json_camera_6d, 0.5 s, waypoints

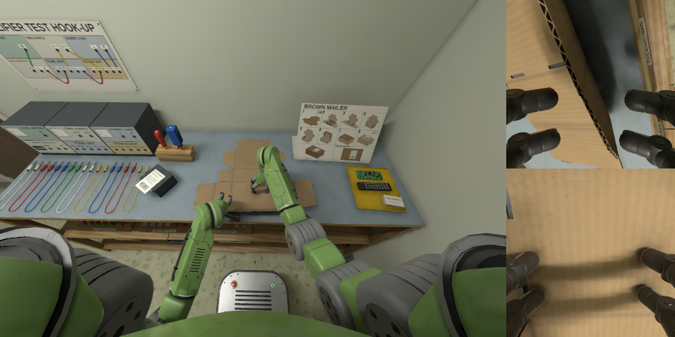R 57 100 863, -1 57 82, -100 2 -2, 83, tips 18 -50 147, 18 50 146, -18 50 146, -18 -50 146. L -137 182 766, -2 16 99, -35 92 -16, 48, tips 19 32 130, 18 -32 130, -18 -32 130, -18 32 130. Base. Camera 778, 0 -58 -81
{"right": {"position": [0.057, 0.100, 0.863], "rotation": [0.029, 0.820, -0.572, -1.000, 0.021, -0.021], "gripper": 0.083, "thumb": [0.018, -0.050, 0.147], "index": [0.018, 0.050, 0.146], "middle": [-0.018, 0.050, 0.146], "ring": [-0.018, -0.050, 0.146]}, "left": {"position": [-0.137, 0.182, 0.766], "rotation": [0.937, 0.347, -0.041, -0.349, 0.924, -0.156], "gripper": 0.048, "thumb": [0.019, 0.032, 0.130], "index": [0.018, -0.032, 0.130], "middle": [-0.018, -0.032, 0.130], "ring": [-0.018, 0.032, 0.130]}, "base": [0.000, 0.000, 0.000]}

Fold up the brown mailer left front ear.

{"right": {"position": [0.057, 0.109, 0.875], "rotation": [0.030, 0.821, -0.570, -1.000, 0.021, -0.022], "gripper": 0.084, "thumb": [0.018, -0.049, 0.147], "index": [0.018, 0.051, 0.147], "middle": [-0.018, 0.050, 0.147], "ring": [-0.018, -0.050, 0.147]}, "left": {"position": [-0.121, 0.157, 0.808], "rotation": [0.758, 0.646, -0.089, -0.652, 0.748, -0.121], "gripper": 0.048, "thumb": [0.019, 0.032, 0.131], "index": [0.018, -0.033, 0.131], "middle": [-0.018, -0.033, 0.130], "ring": [-0.018, 0.032, 0.131]}, "base": [0.000, 0.000, 0.000]}
